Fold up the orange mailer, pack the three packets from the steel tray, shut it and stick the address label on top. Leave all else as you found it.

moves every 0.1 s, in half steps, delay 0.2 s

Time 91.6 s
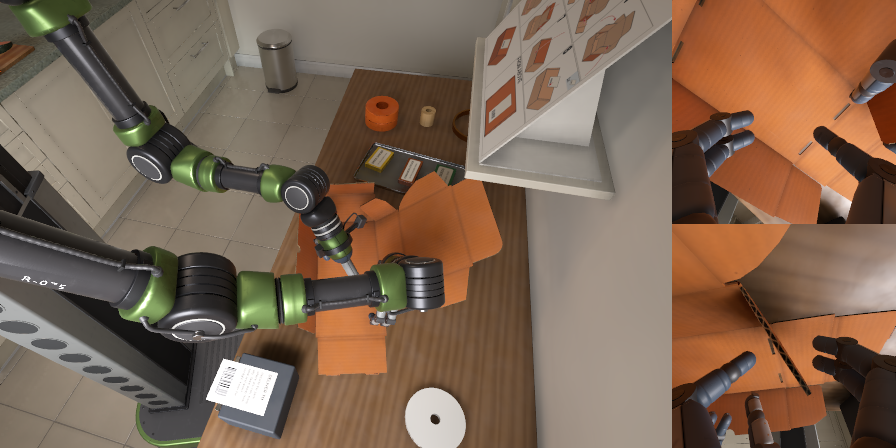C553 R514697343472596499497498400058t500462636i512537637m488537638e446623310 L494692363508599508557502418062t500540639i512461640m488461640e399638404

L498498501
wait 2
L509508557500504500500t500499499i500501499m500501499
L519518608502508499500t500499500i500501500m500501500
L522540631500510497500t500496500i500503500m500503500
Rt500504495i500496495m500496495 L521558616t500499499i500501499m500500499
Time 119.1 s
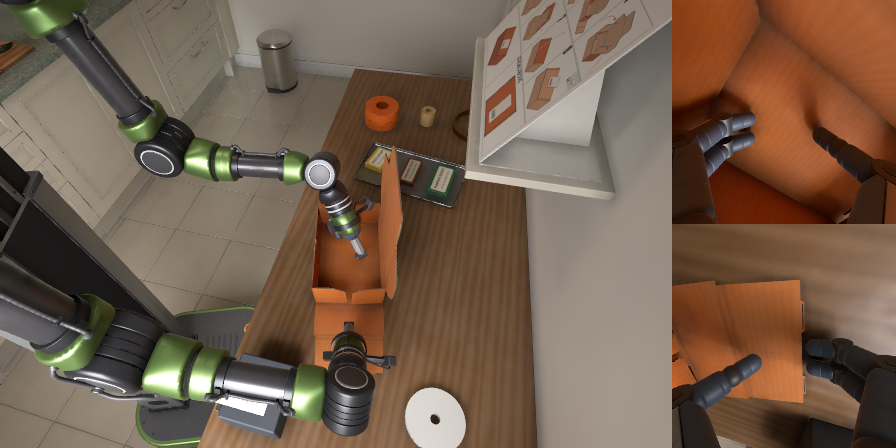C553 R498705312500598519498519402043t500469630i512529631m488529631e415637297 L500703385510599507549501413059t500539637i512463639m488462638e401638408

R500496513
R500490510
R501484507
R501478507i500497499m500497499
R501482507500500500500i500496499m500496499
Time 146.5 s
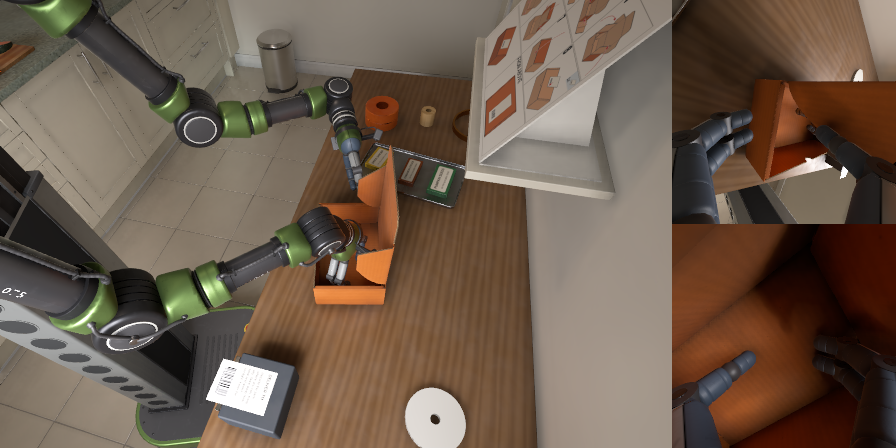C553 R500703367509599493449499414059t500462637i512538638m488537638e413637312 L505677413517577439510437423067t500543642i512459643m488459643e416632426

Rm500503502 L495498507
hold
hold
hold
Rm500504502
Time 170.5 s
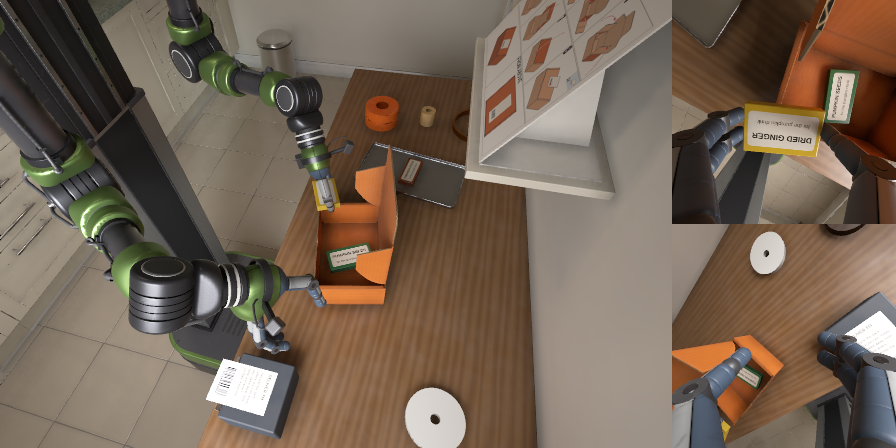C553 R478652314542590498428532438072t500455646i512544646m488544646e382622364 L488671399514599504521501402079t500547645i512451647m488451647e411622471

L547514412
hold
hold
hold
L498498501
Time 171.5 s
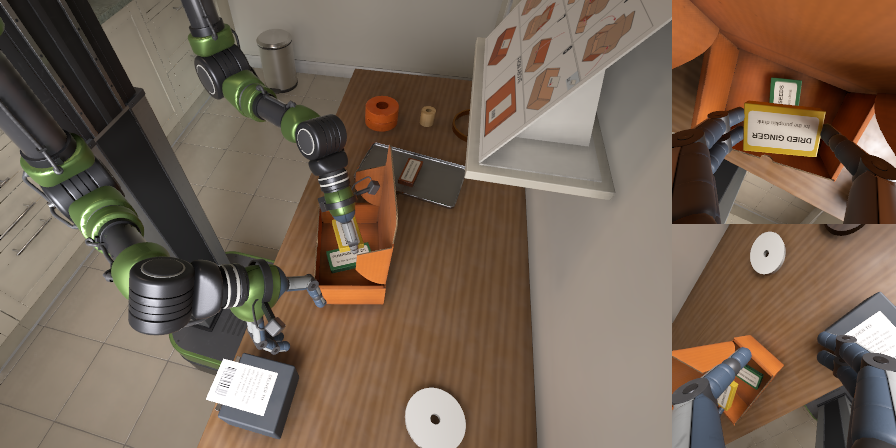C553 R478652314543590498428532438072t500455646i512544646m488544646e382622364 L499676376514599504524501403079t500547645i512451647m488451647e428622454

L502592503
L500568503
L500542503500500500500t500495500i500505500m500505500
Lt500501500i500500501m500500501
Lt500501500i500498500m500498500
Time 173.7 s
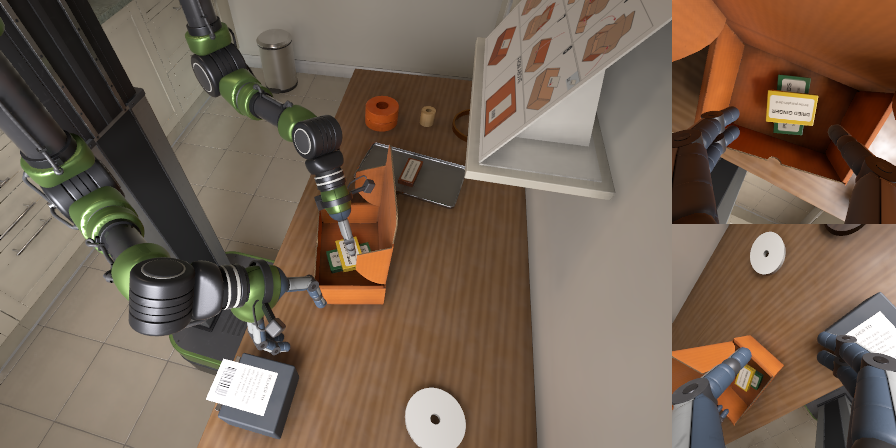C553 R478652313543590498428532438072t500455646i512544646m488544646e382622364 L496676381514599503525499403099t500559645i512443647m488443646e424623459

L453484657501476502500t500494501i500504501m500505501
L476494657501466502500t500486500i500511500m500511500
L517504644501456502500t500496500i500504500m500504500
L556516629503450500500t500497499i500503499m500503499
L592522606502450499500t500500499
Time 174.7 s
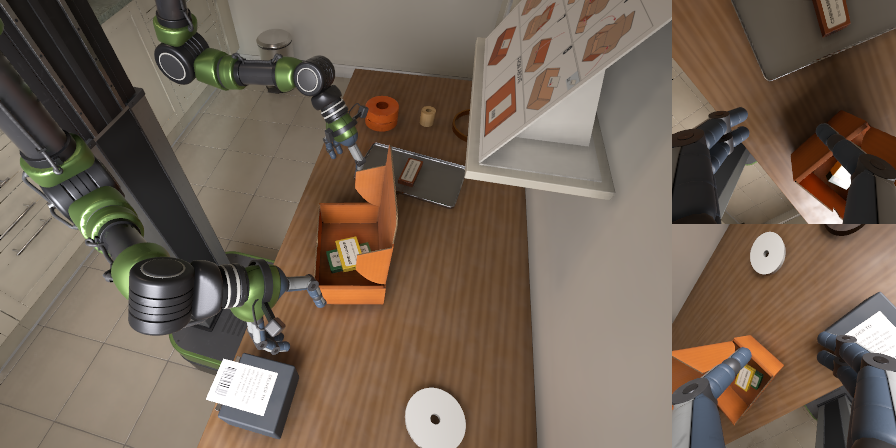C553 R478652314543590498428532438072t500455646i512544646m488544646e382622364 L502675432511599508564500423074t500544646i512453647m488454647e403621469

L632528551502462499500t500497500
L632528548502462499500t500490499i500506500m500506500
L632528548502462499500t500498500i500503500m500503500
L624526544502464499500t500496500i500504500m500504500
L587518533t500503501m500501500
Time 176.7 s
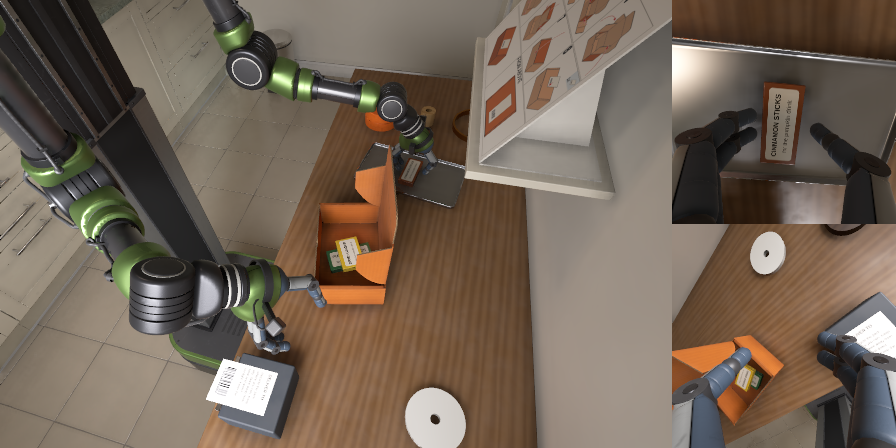C553 R478652314543590498428532438072t500455646i512544646m488544646e382622364 L547699449506599513591500459058t500538646i512462647m488463647e445619460

L497500500t500496500i500504500m500504500
Lt500488500i500512500m500512500
Lt500488500i500512500m500512500
Lt500498500i500502500m500502500
Lt500495498i500503499m500503499
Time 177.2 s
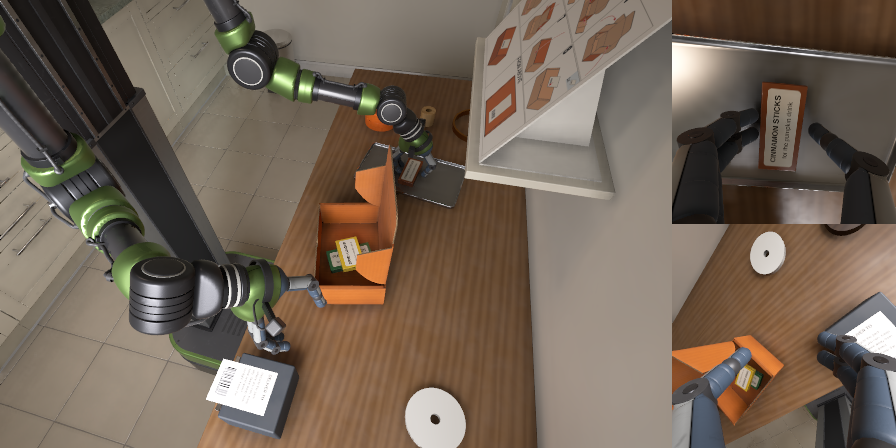C553 R478652314543590498428532438072t500455646i512544646m488544646e382622364 L547701449506599513591500459051t500534646i512466647m488466647e446619460

Lt500491497i500506498m500506498
Lt500489497i500508498m500508498
Li500508498m500508498
L498498501i500509498m500509498
Lt500490498
hold
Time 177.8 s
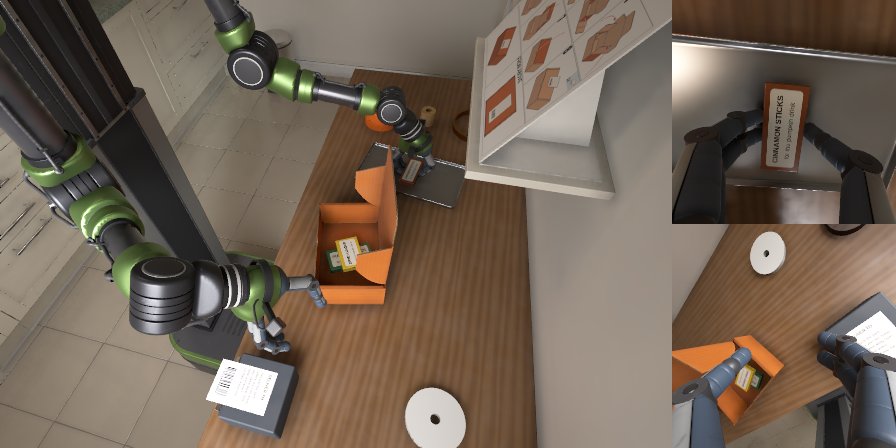C553 R478652314542591498428532438072t500455646i512544646m488544646e382622364 L547701449506599513591500459040t500528645i512471646m488471646e446619460

hold
L498460501
L493424498500502500500
L462406487500510500500
L420412474500522500500
L382428461498532501500
L359442454500540500500
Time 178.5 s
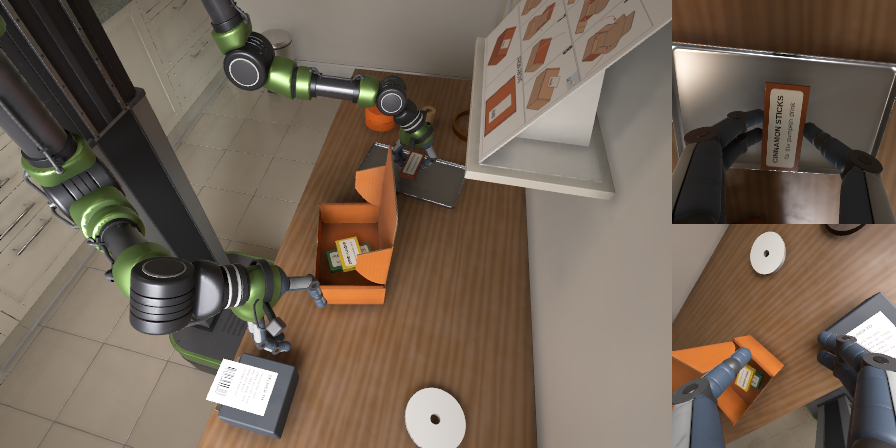C553 R479652314542591498428532438072t500455646i512544646m488544646e382622364 L545692448506599513590500457040t500528645i512471646m488471646e442620460

L347452448500542500500
L343456446500544500500
L343458443500546503500
L344460438500546503500
L349462428500550503500
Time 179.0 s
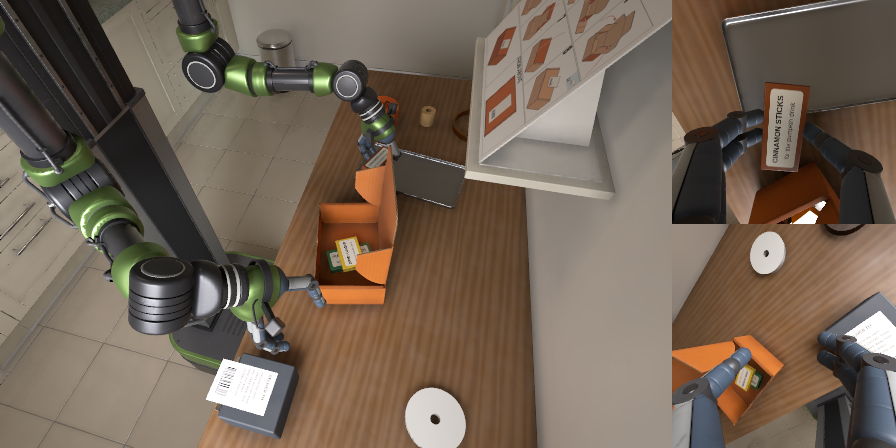C553 R478652314543590498428532438072t500455646i512544646m488544646e382622364 L518679439510599511576500435040t500528645i512471646m488471646e415623464

L361464414498552501500
L392470392498554501500
L427480369498554501500
L473494353498548501500
L509506347498538501500
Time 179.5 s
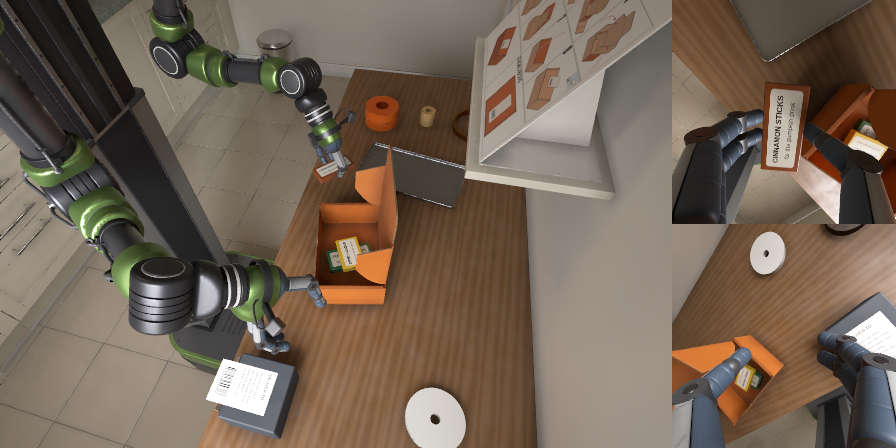C553 R478652314543590498428532438072t500455646i512544646m488544646e382622364 L489671423513599507549500413040t500528645i512471646m488471646e398619475

L537514351498526501500
L555518357
L564520365498508501500
L564518378
L544512414
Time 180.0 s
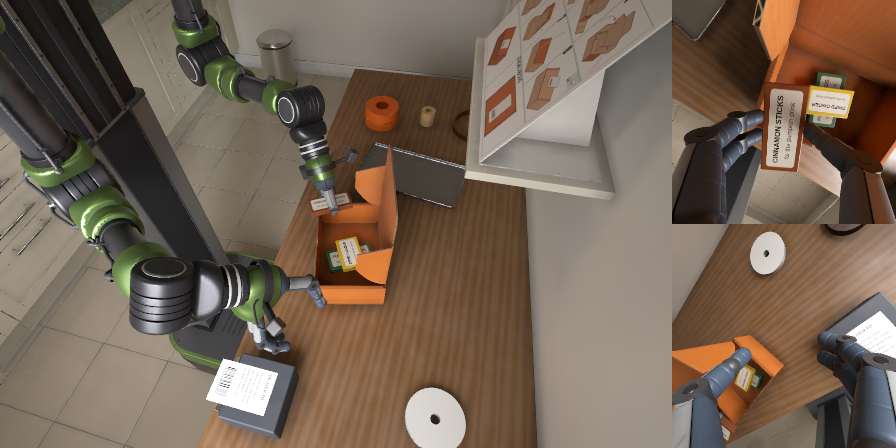C553 R478652314542591498428532438072t500455646i512544646m488544646e382622364 L490672393514599504526501403040t500528645i512471646m488471646e416623467

hold
L506502485
hold
hold
hold
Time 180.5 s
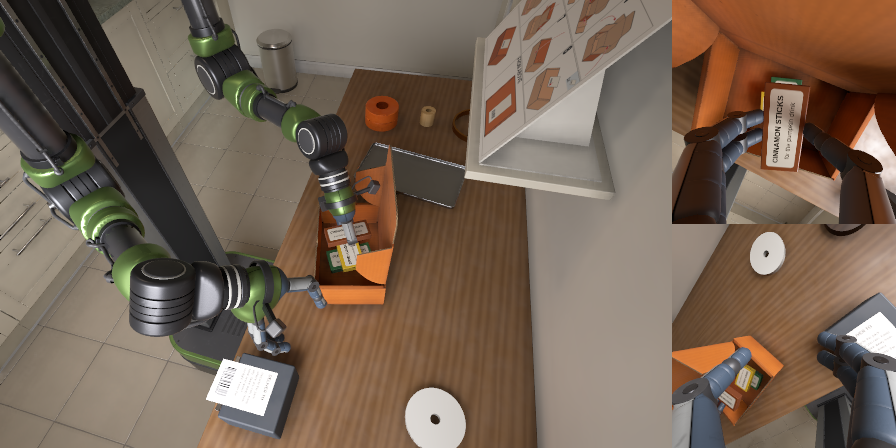C553 R478652313542591498428532438072t500455646i512544646m488544646e382622364 L499675376513599504524501403040t500528645i512471646m488471646e428622454

L504534502
L510568503
L511586504
L510582503499498498500
L504564502
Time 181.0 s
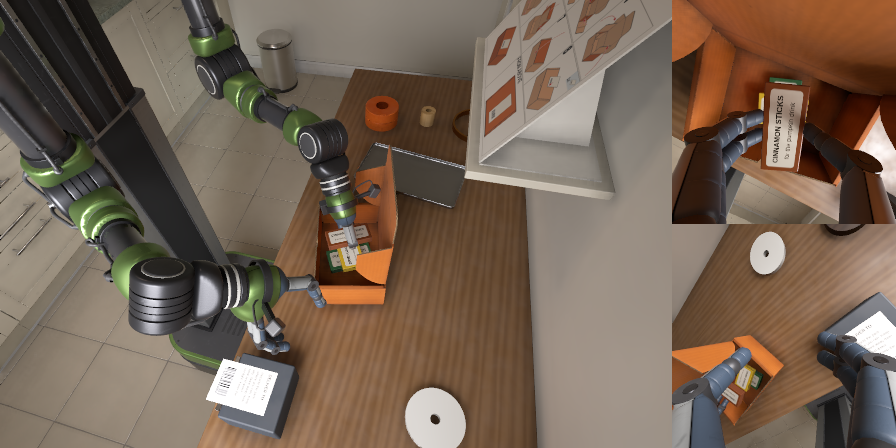C553 R478652314543590498428532438072t500455646i512544646m488544646e382622364 L500680376513599503524500403040t500528645i512471646m488471646e429622454

L501544502t500493498i500506499m500507499
L500524503t500498500i500502500m500502500
Lt500501500i500499500m500499500
Lt500502500i500498500m500498500
Lt500503500i500497500m500497500
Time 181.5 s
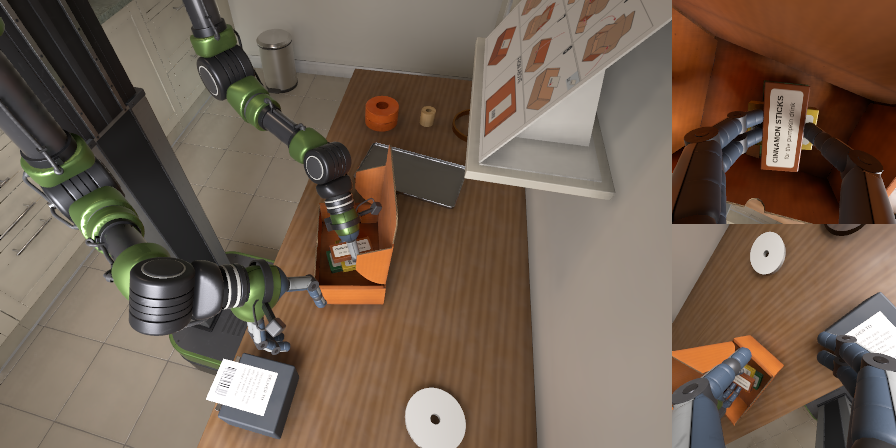C553 R478652314543590498428532438072t500455646i512544646m488544646e382622364 L501693376514599503525500403041t500529645i512471646m488471646e430622453

Lt500504500i500496500m500495500
Lt500507500i500494500m500492500
Lm500491500
Lm500492500
Lm500494500
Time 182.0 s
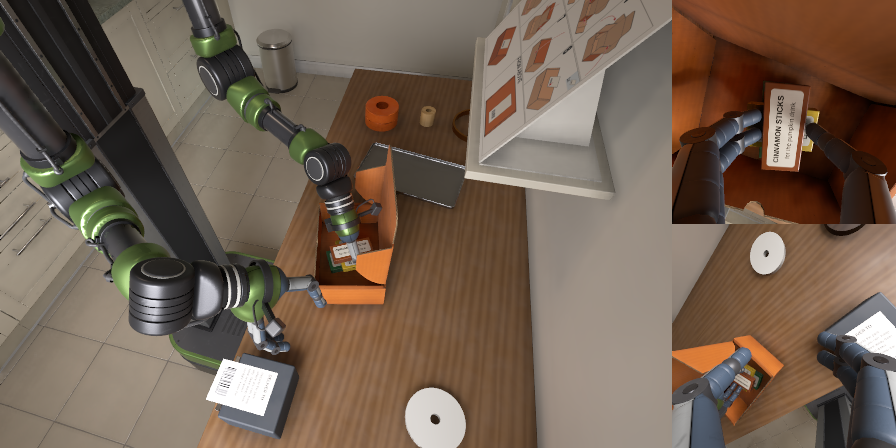C553 R478652314543590498428532438072t500455646i512544646m488544646e382622364 L501693376514599503525500403050t500534645i512466647m488467646e430622453

hold
Lm500497501
hold
Lm500499501
L498500501m500501500
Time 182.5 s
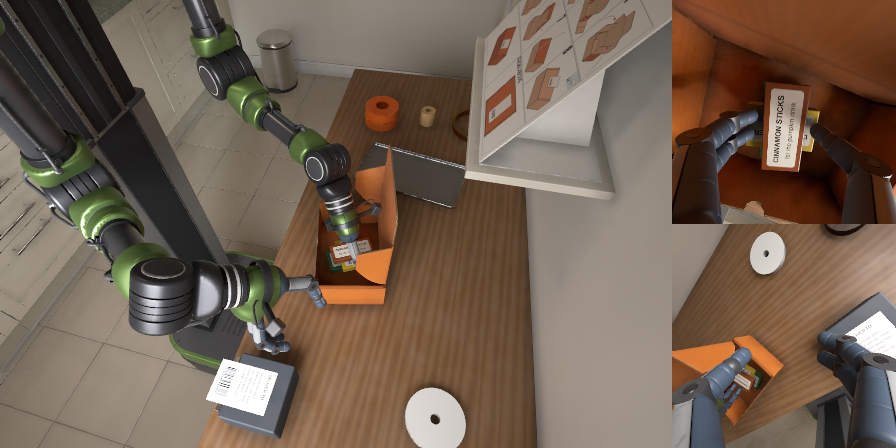C553 R478652314543590498428532438072t500455646i512544646m488544646e382622364 L501693376514599503525500403060t500538645i512463646m488459646e430622453

Lm500501500
Lm500502500
hold
Lm500503500
L496476501
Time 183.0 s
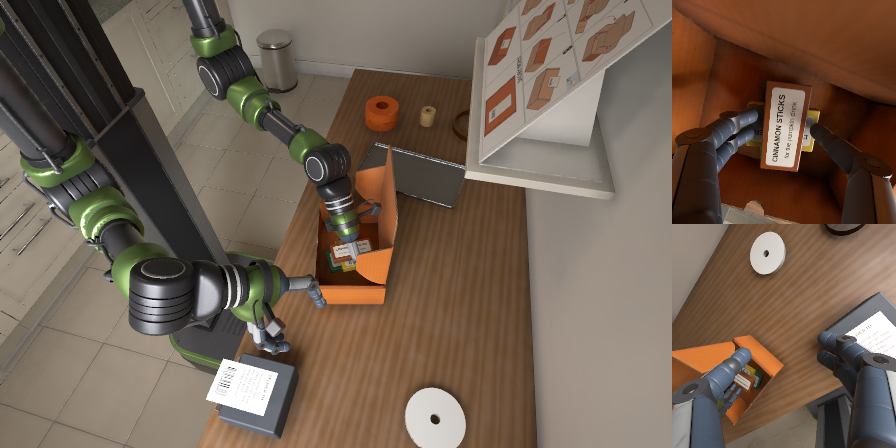C553 R478652314543590498428532438072t500455646i512544646m488544646e382622364 L501693376514599503525500403059t500538645i512463646m488459647e430622453

L488432501500502500500m500504501
L478398517m500503500
L466386547
R511490524498498497500t500502500i500498500m500498500 L453404583
R538474561495494491500t500506500i500495500m500495500 L445430617
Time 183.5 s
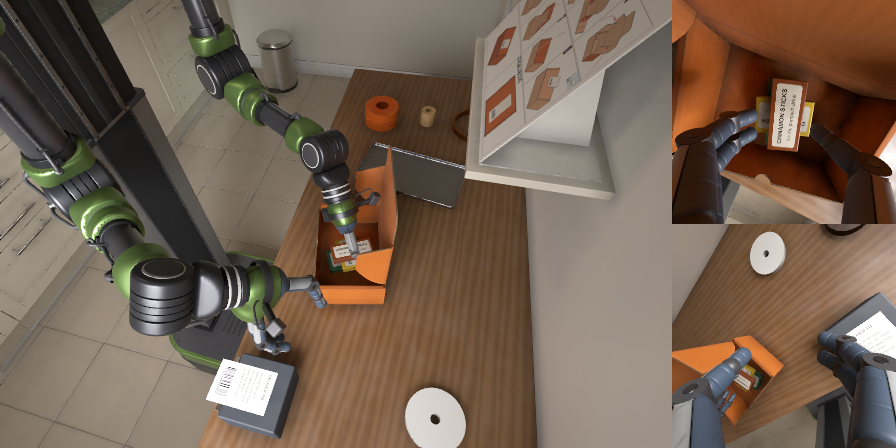C553 R478652313542591498428532438072t500455646i512544646m488544646e382622364 L499682377514599503524500403058t500538645i512463646m488463647e428622454

R563460596493490488500t500502499i500498500m500498500 L442454630
R578452614492486486500t500508499i500494499m500494499 L447468623
R581450622490486485500t500499496i500499495m500499495 L460478601m500499500
R584450622492486483500t500504499i500497499m500497499 L473486572498502501500
R584450622494486482500t500511497i500492499m500492499 L492502547494506505500t500502500i500498500m500498500
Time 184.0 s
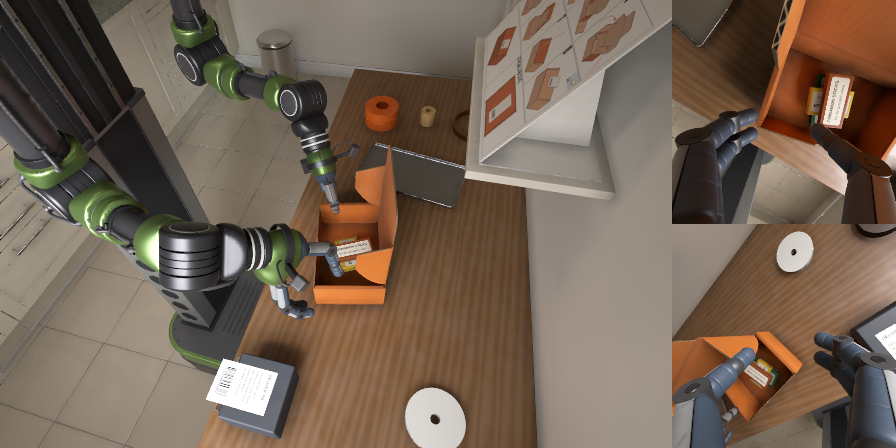C553 R489646328548588497434534433062t500461645i512539646m488539646e380622364 L489670400514599503524499403057t500538645i512463646m488464647e413622469

R584450622494484482500t500501496i500500498m500500498 L515520532483514511500
R584450622492484483500t500504498i500496498m500497498 L534536527471520515500t500504500i500497500m500497500
R584450622492486483500t500493497i500504496m500504496 L544546526458524515500
R585450624491486482500t500499493i500500493m500500493 L546550530447526514500t500504500i500496500m500496500
R585450624491486482500 L544552534438526508500
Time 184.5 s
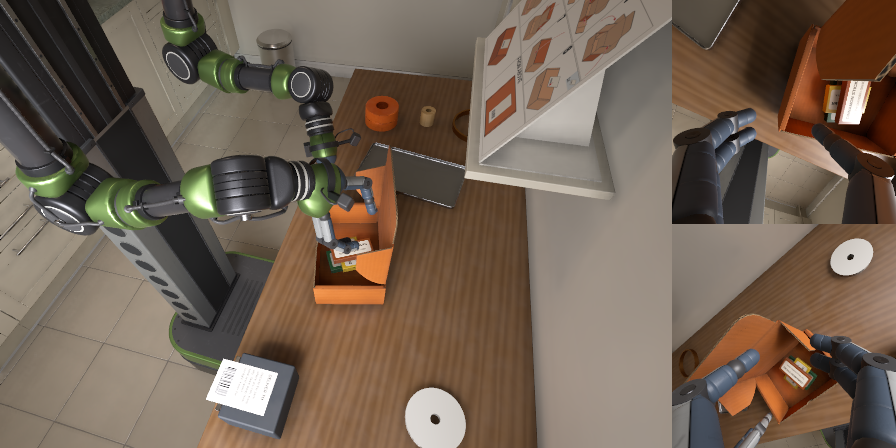C553 R507635353558582497445536424053t500465641i512535642m488535642e383623359 L490673409507599491516490402062t500540645i512461646m488461647e406621471

R582450624492484483500t500502493i500498493m500498493 L540550537432522501500t500503500i500496500m500496500
R581448622492484483500t500504499i500498499m500498499 L531548539427518494500
R571460602494488487500t500511497i500493498m500492498 L524544534435512492500
R552482563497492490500t500502499i500499499m500499499 L516540523454506493500
R530498528t500504497i500496498m500496498 L507532512
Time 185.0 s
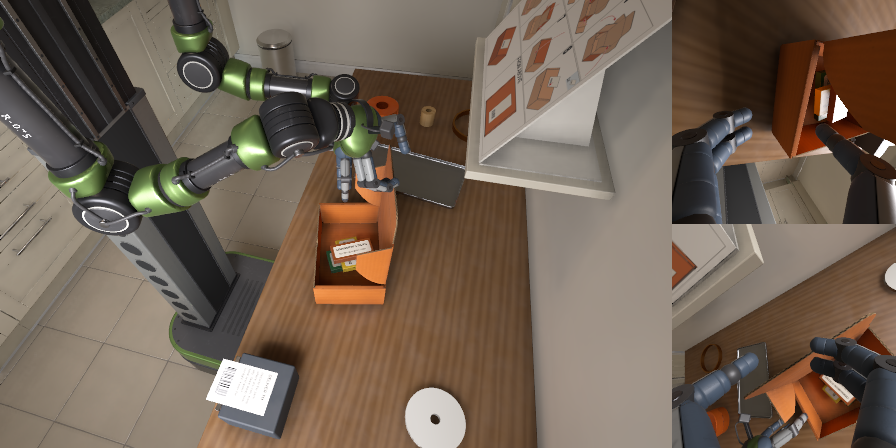C553 R525625379567574498457536417050t500466633i512534634m488534634e398622358 L498684415498585448501448415071t500544645i512457646m488457647e414623464

R512504506t500507495i500494496m500494496 L500520503
R502502499t500496500i500502499m500503499
hold
Rt500492502
hold
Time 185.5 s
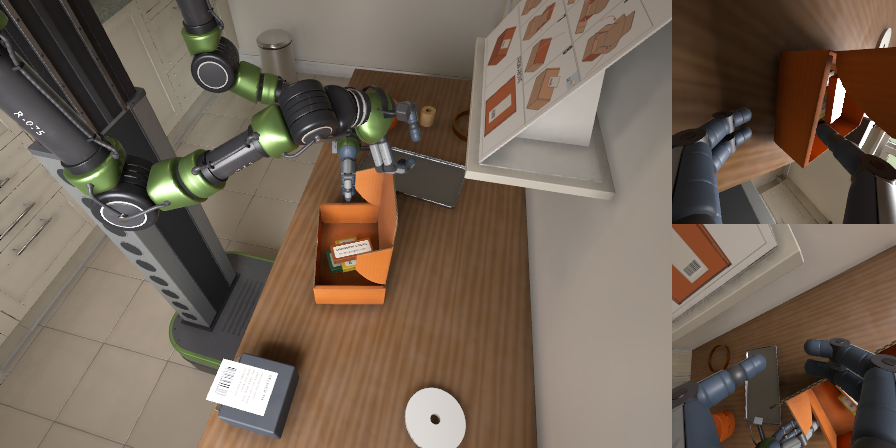C553 R531625384569572499461537416040t500471630i512529631m488529632e405621359 L500689417499576436499435424071t500545645i512457646m488456647e421623463

Rm500501500 L497502500
R497506500i500501500 L494512499
R493514498 L490524497
R492522496500502500500 L490532497
R489524496 L493532498
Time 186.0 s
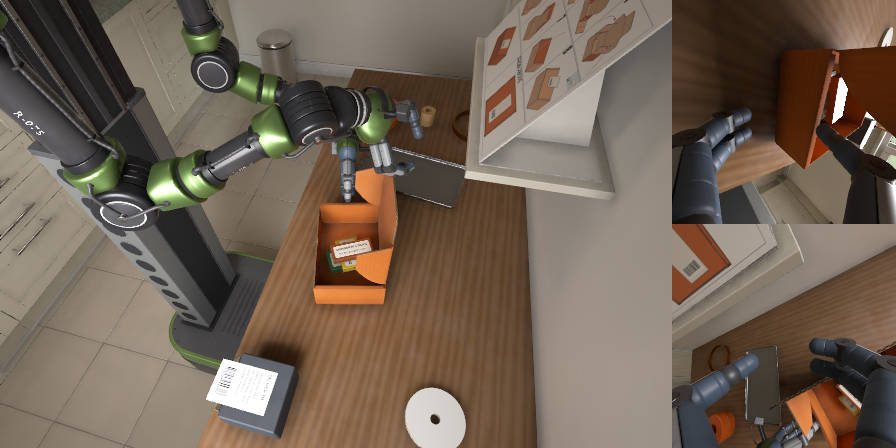C553 R531625384569572499461537416050t500466631i512533632m488533632e405621359 L499690417499577436498436423071t500545645i512457646m488456647e421623463

R478518497
R463512499503502500500 L496520498t500497501
R451510496515512496500 Lt500495501
R443510492528524488500 Lt500493501
R437514491539534482500 Lt500491502
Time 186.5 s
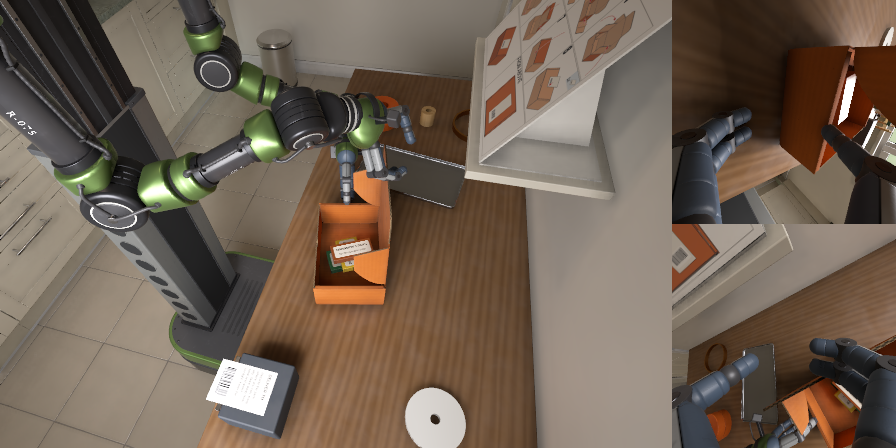C553 R527627384570572498460537416050t500466631i512533632m488532631e401622359 L499693418499575434498434425077t500551645i512457646m488456647e424623464

R434520491544538478500m500500501 Lt500490502
R434530494540534476500m500501502 Lt500489502
R438540496533526477500 Lt500488501
R443552499522514480500m500507505 Lt500487501
R450564501513506484500m500511506 Lt500486501
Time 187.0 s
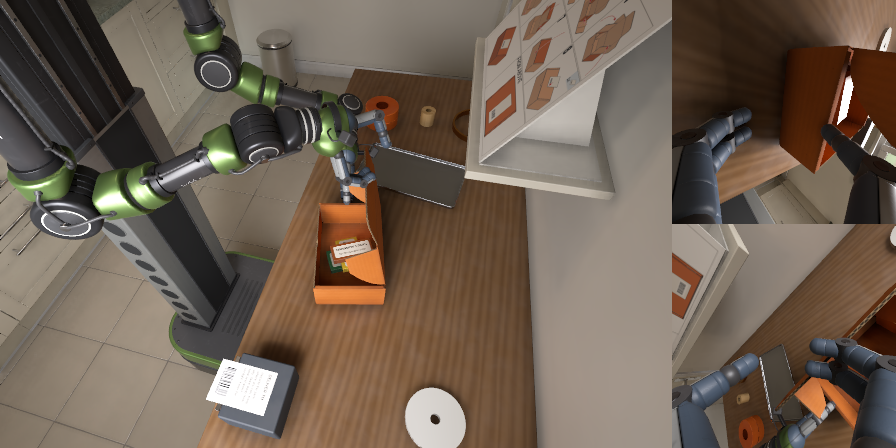C553 R514628382577563497449560438047t500466631i512533632m488526629e382622356 L499693418500575433498433426077t500550645i512457646m488456647e424623464

R466576502506502495500m500513506 Lt500486501
R484574502502502506500t500498502i500502502m500515507 Lt500486501
R504562502501502524500m500515506 Lt500485500
R520550502502500542500t500498503i500502503m500514506 Lt500484500
R526536500503500559500t500497505i500503505m500514507 Lt500483500
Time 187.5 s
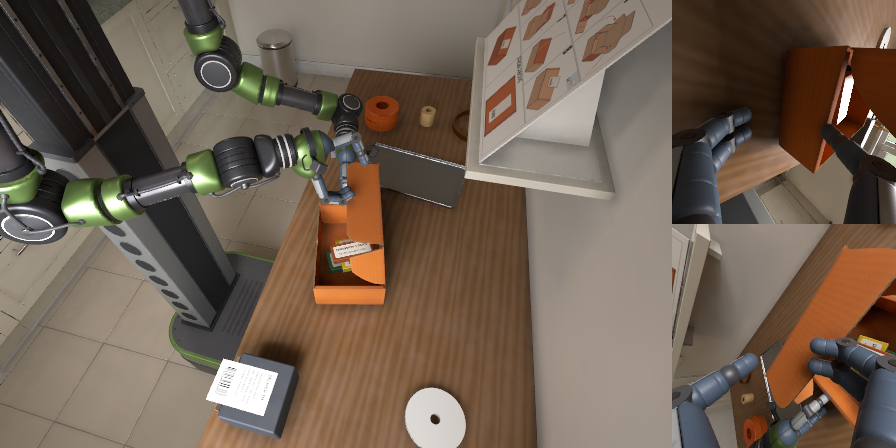C553 R505641382580560498449566445052t500465632i512534633m488533634e368620352 L499693418499574433498433426076t500550646i512457646m488456647e424623464

R526524497501502573500t500498504i500502504m500511505 Lt500482500
R523516500500502581500t500495507i500505507m500513508 Lt500482500
R520510499500502584500t500497504i500503504m500508505 Lt500481500
R517510499501502586500t500494507i500505507m500510507
R513512500501500586500t500497504i500503504m500504504 Lt500480500
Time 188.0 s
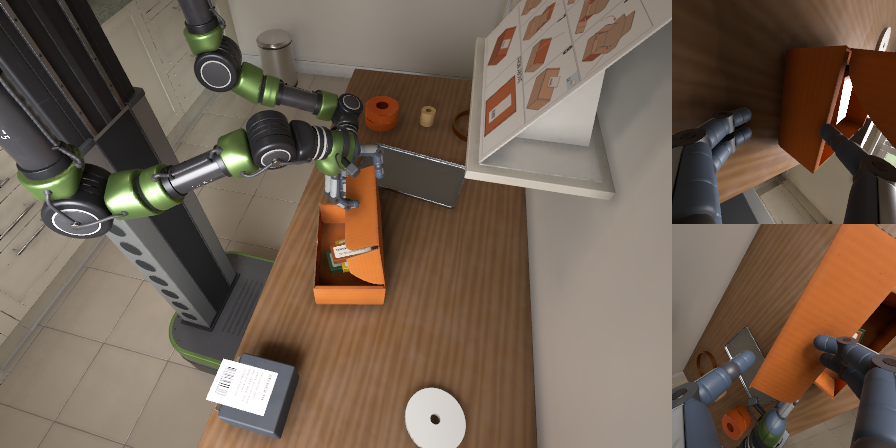C553 R509648383545589499425537446067t500460639i512540640m488548644e386623357 L499693417499574433498433426075t500549645i512457646m488456647e424623464

R496520501502500570500t500497504i500503504m500502504
R476530499501500550500i500503503m500492500 Lt500479499
R453542499500500523500m500490498
R436554500500498500500i500501502 Lt500478499
R429566500499498480500 L495516497
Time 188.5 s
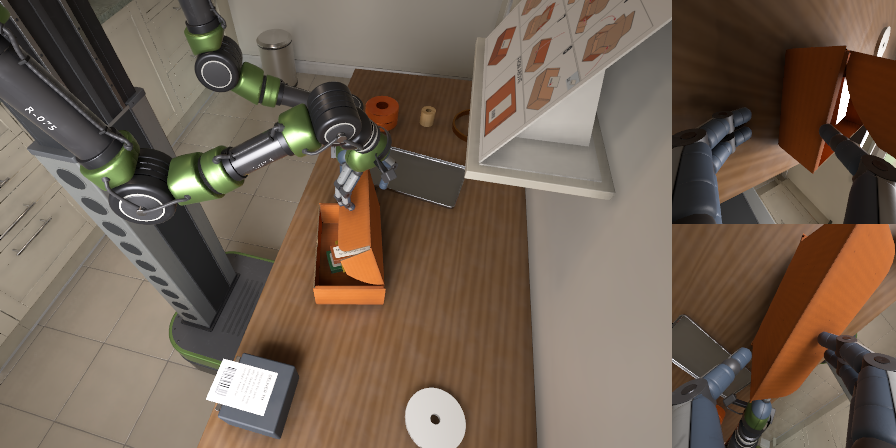C553 R508652383497600500415497447076t500455645i512545646m488551649e413620361 L499693417499574433498433426075t500548645i512457646m488456647e424623464

R429574500501498466500i500498501 Lt500477499
R433580499500500454500t500501500i500501501
R439582500499500447500t500505500i500498500m500497500 Lt500477499
R453564499500498454500t500507500i500495500m500496500 Lt500477499
Rt500506500i500493499 Lt500476498
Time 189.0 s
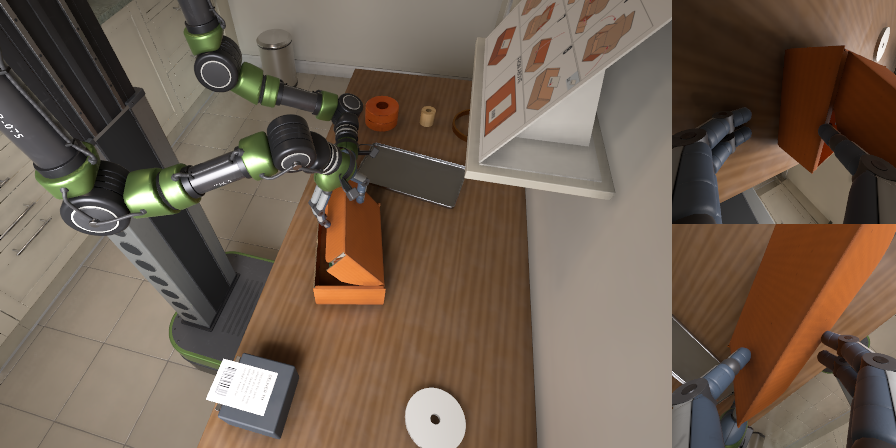C553 R495665384514599499416511447075t500454645i512549647m488545647e393623358 L499693417499574433498433426074t500547645i512457646m488456647e424623464

hold
hold
hold
hold
R492522499499500488500 Lt500476498
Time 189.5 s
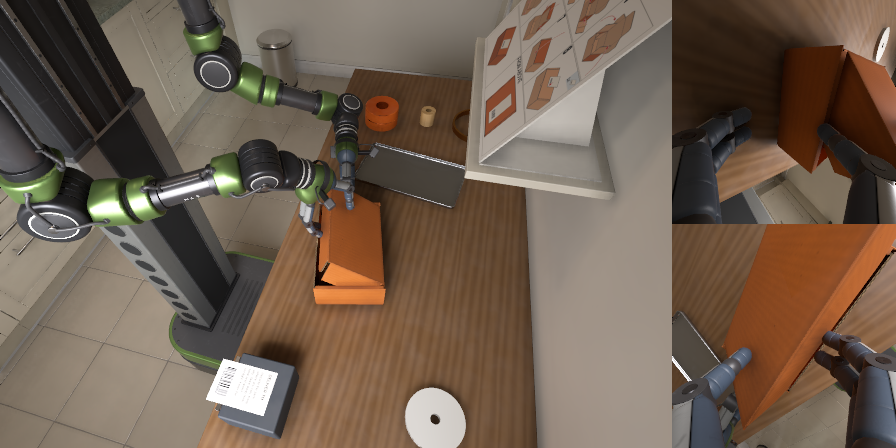C553 R491671384529596500419524446072t500455645i512549647m488541647e377622355 L499692417499574433498433426073t500546645i512457646m488456647e424623464

R484540500499500480500
R472546500
R464542500499498496500
R464538500498498514500
R466538502498498527500 Lt500476498
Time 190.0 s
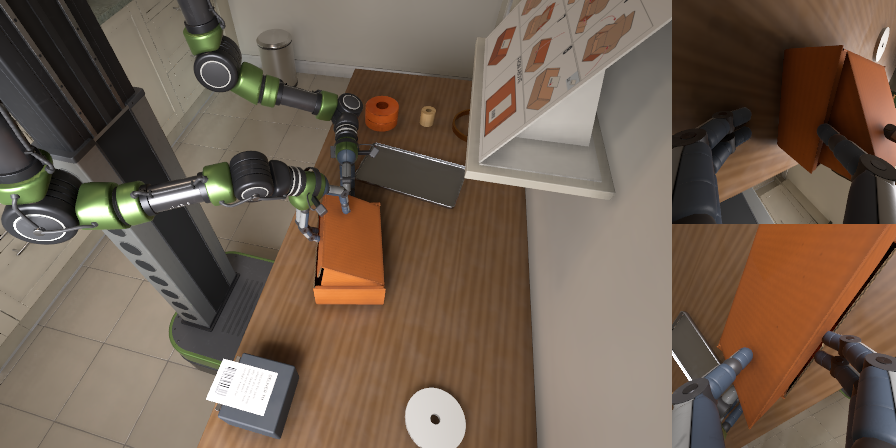C553 R488676384537593500421531447071t500456645i512549646m488541647e372621353 L499692417499574433498433426072t500546645i512457646m488456647e424623464

R473542501499500524500t500498500i500500501m500503500
R482544499i500501500
R490536500t500497500
Lt500475498
hold
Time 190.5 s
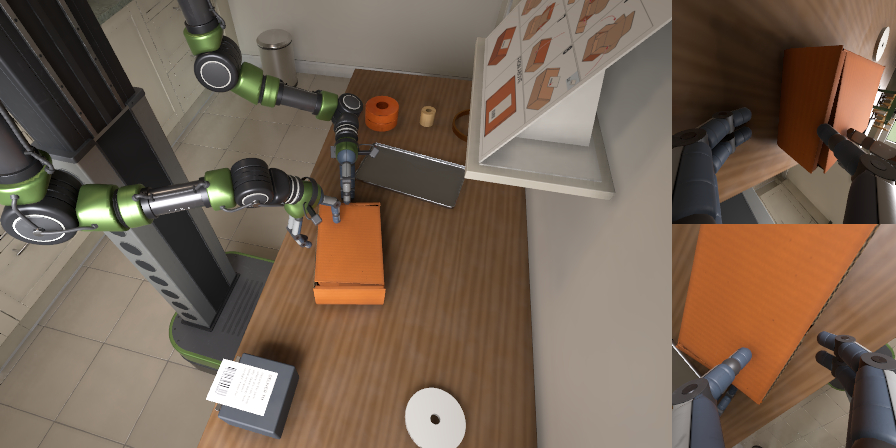C553 R482684384525597499418521446072t500454645i512544647m488543647e372621353 L499692417499574433498433426072t500546645i512457646m488456647e424623464

R500504500
hold
R503500500500500500500 L501500502500500500500
Rt500501501
L501502502
Rt500502501 Lt500481498
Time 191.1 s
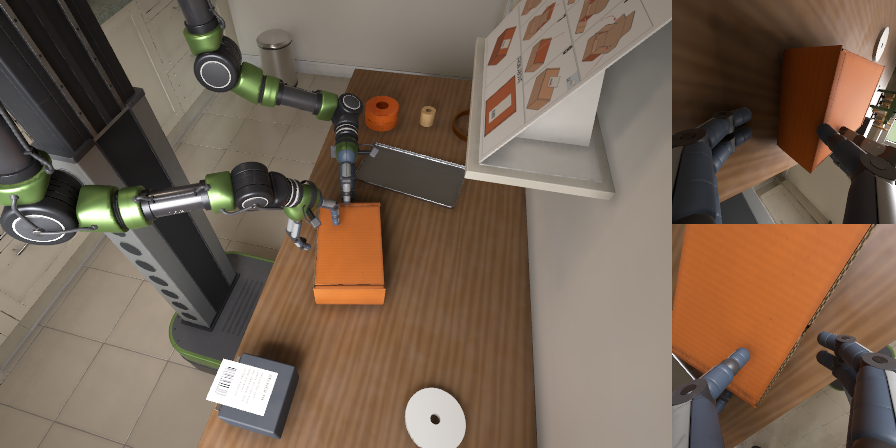C553 R482686384525597500418521447074t500453645i512544647m488544647e372621353 L499692417499574432498432426071t500544646i512457646m488456647e424623464

Rt500502500 Lt500483498
Lt500484498
R500502500t500502500 Lt500486498
R500506500t500502500 L500516503507498502500t500487498
R498512501500500503500t500503500 L498528504512498503500t500488498
R498518501 L498536504515498503500t500488498
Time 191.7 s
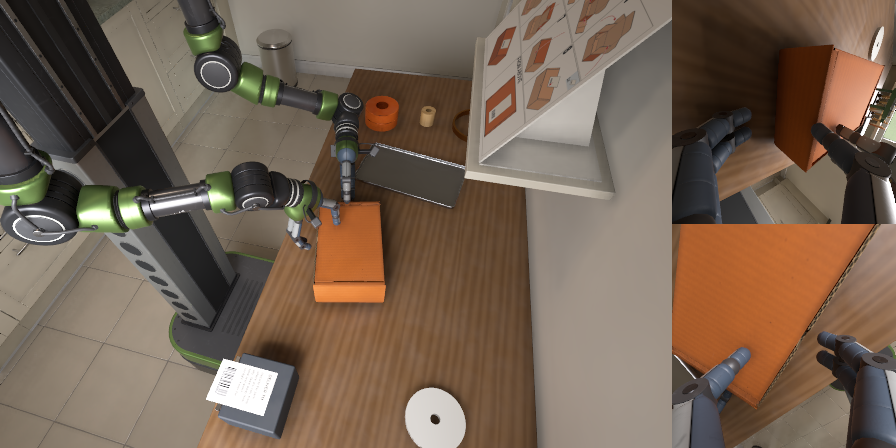C553 R482686384525597500418521446073t500454646i512544647m488544647e372621353 L499691417499573432497432427066t500539646i512457646m488456647e424623464

L498534504515498503500t500486498
R498514501497498502500 Lt500483499
hold
L499524498510500503500t500479500
Lt500477500
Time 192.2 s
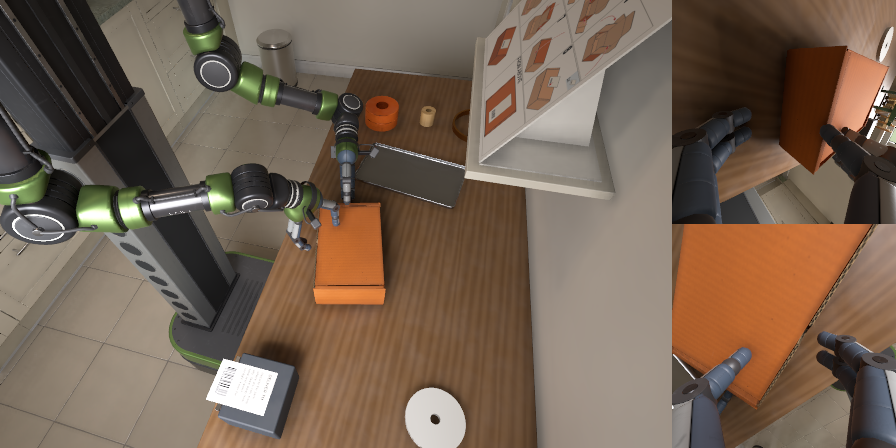C553 R482686384526597500418522447072t500455645i512544647m488544647e372621353 L499693418499575434498434425076t500549645i512457646m488456647e424623464

Lt500476500
Rt500502500 Lt500475500
L498522497t500477500i500497500m500497500
L498500497
L498472497t500477500i500497500
L498448501t500478500
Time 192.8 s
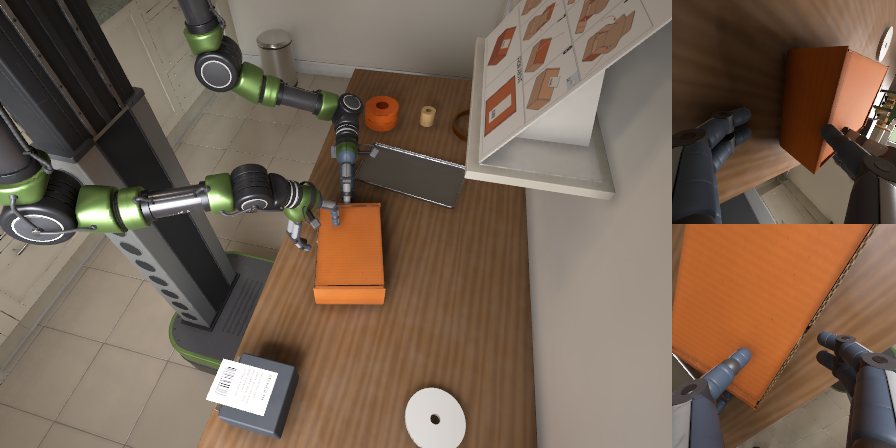C553 R482687384526596500418522447072t500454645i512544647m488544647e372621353 L499693418499575434498434425077t500550645i512455647m488455647e425623464

R500510500t500500501i500502500m500503500 L499434508m500499500
R497488500t500499501i500503500 L497444510t500499500
R497456500 L497466505t500515500
R492406483498500504500 Lt500518500
R485364461t500499500 Lt500514500
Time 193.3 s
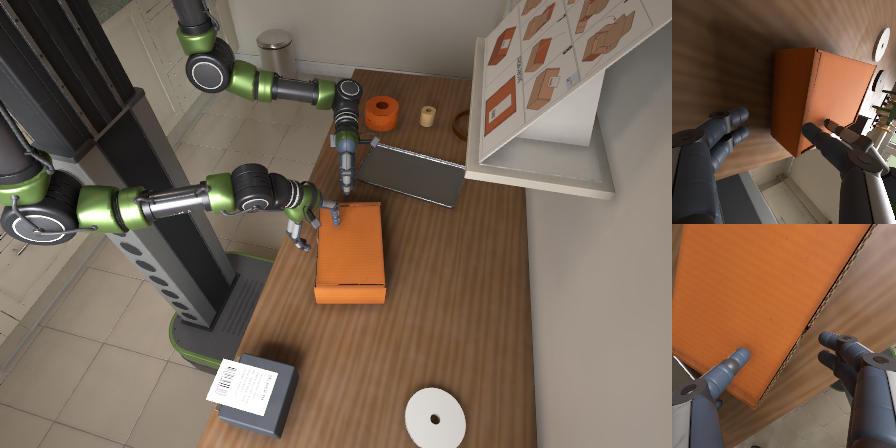C553 R482686384525597500419521446076t500453645i512546647m488546647e372621353 L499683418499578437499437422060t500531646i512453647m488453647e419623463

R479382458
R483428472 L497500500
hold
R498492497
hold
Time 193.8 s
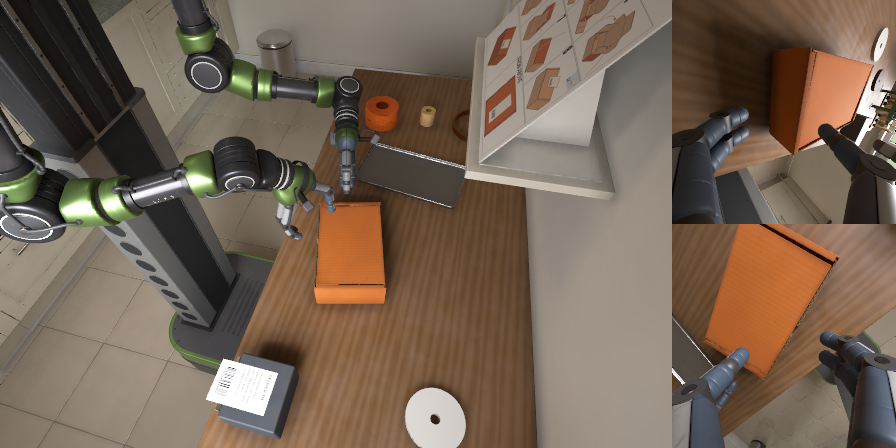C553 R480666378524597499418520446077t500452646i512547647m488546647e367620353 L499682418498578437499437422077t500547646i512453647m488453647e418623463

hold
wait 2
Rt500497501i500503501m500503501
Rt500489502i500511502m500511502
Rt500481501i500518501m500516501
Rt500481500i500518500m500523499
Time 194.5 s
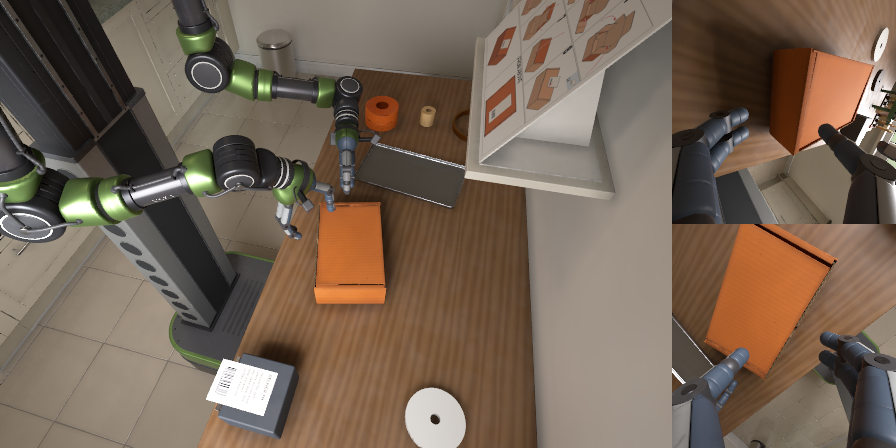C553 R480666378524597499418519446079t500451646i512548647m488547647e367620353 L499682418498578437499437422077t500547646i512453647m488453647e418623463

Rt500483498i500516498m500518498
Ri500510498
Ri500506499
hold
Rt500503500i500498500m500498500 L500498503500498500500i500501500
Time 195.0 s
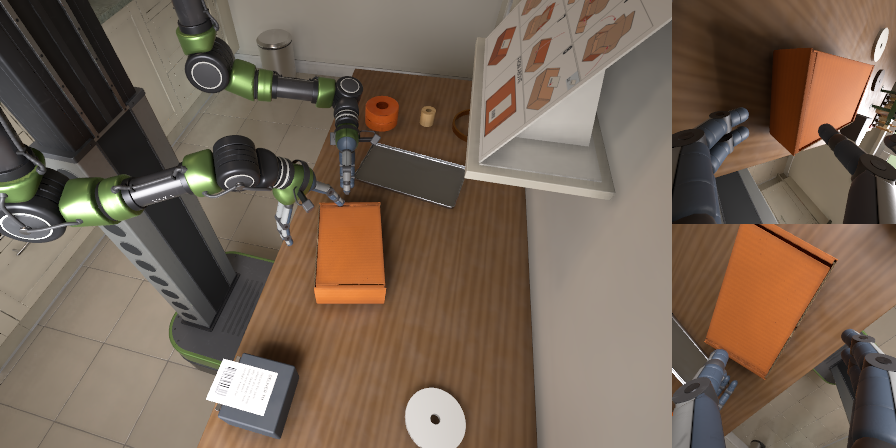C553 R480666378524597499418519446126t500426646i512571647m488573647e367620353 L499683418498578437499437422077t500547646i512453647m488453647e418623463

R502500483489486499500t500505502i500495501m500496501 L521478511499484498500m500501500
R509504463475468497500t500501500i500499500m500499500 L550454522498466497500t500499500
R515504445462454494500t500504500i500496500m500496500 L572432533496450498500t500497500i500503500m500503500
R518506435457448494500t500503499 L581422541495442497500t500499500i500502500m500502500
R518504430455446492500t500503499m500496499 L582416545493440498500t500497500i500503500m500503500
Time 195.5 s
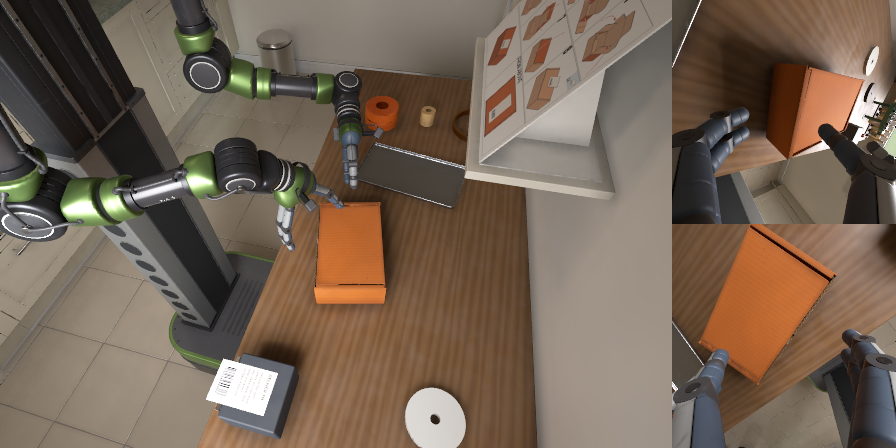C553 R481666374525597494424515436126t500428646i512571647m488571647e368620354 L504678420506578437507437423076t500547646i512454646m488454647e417623463

R519504427455444492500t500504499i500496499m500496499 L577416546492442496500t500500499i500501500m500501500
R520504425457444491500t500505500m500496500 L557436534493456498500i500499500
R519502424459444489500t500505500i500496500m500495500 L532462521t500501500i500499500
R517502425460444488500t500505500i500495500m500495500
R516502426459444487500t500505500i500495500m500495500
